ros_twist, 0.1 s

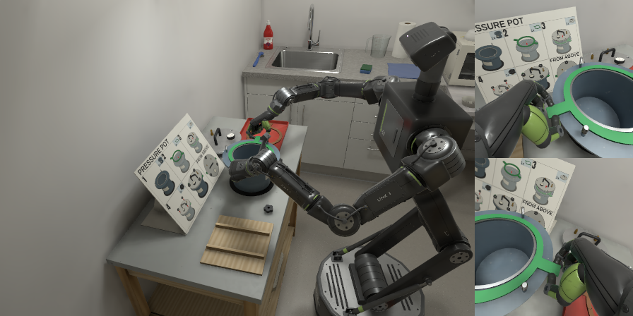R 555 -224 130, 6 34 -94, 97 -23 -2, 8, tips 19 30 107, 19 62 108, 6 45 63, -10 43 56, -22 42 51. L 608 15 131, -11 -49 -87, -97 24 -1, 7, tips 18 -31 106, 18 -62 107, 6 -45 63, -10 -43 56, -22 -42 51. Base. Camera 544 978 910, 7 -81 -59, -100 -5 -5

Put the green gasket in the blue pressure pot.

right_twist: {linear: {x: 0.008, y: 0.014, z: -0.002}, angular: {x: 0.00, y: 0.00, z: 0.00}}
right_gripper: {position: 0.000}
right_thumb: {thumb_x: 0.000, thumb_y: 0.000, thumb_z: 0.000}
right_index: {index_x: 0.000, index_y: 0.000, index_z: 0.000}
right_middle: {middle_x: 0.000, middle_y: 0.000, middle_z: 0.000}
right_ring: {ring_x: 0.000, ring_y: 0.000, ring_z: 0.000}
right_little: {little_x: 0.000, little_y: 0.000, little_z: 0.000}
left_twist: {linear: {x: 0.013, y: 0.012, z: 0.000}, angular: {x: 0.00, y: 0.00, z: 0.00}}
left_gripper: {position: 0.000}
left_thumb: {thumb_x: 0.000, thumb_y: 0.000, thumb_z: 0.000}
left_index: {index_x: 0.000, index_y: 0.000, index_z: 0.000}
left_middle: {middle_x: 0.000, middle_y: 0.000, middle_z: 0.000}
left_ring: {ring_x: 0.000, ring_y: 0.000, ring_z: 0.000}
left_little: {little_x: 0.000, little_y: 0.000, little_z: 0.000}
cmd_vel: {linear: {x: 0.000, y: 0.000}, angular: {z: 0.00}}
